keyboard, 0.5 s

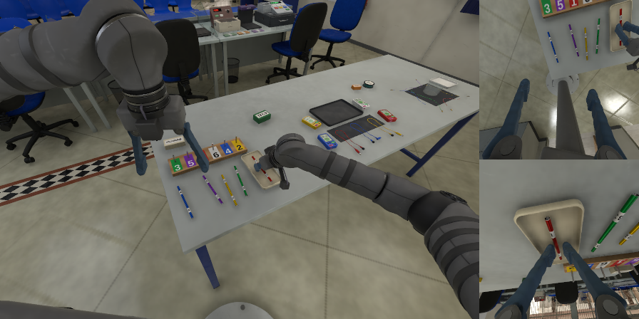R 85 602 521, -25 83 49, -89 0 -45, 17. L -148 335 290, 0 100 0, 100 0 6, 124. Camera 626, 0 73 68, 100 0 0

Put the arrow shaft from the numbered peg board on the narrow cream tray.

R> d8 r68 s14 z40
